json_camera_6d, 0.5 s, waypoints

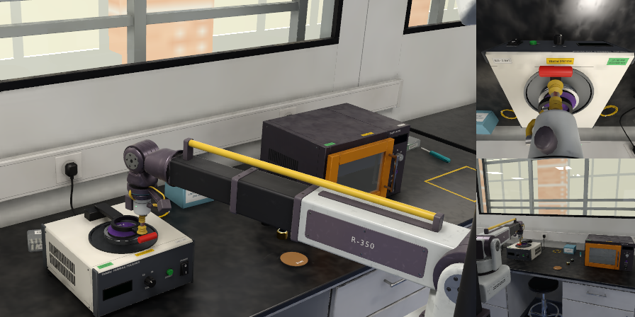R -228 175 1639, -5 93 37, -59 27 -76, 40. Camera 954, 6 -93 -37
{"arm": {"position": [-0.228, 0.175, 1.639], "rotation": [0.805, 0.259, -0.534, -0.591, 0.269, -0.760], "gripper": 0.040}}

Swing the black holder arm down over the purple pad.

{"arm": {"position": [-0.227, 0.182, 1.641], "rotation": [0.805, 0.258, -0.534, -0.591, 0.269, -0.761], "gripper": 0.040}}
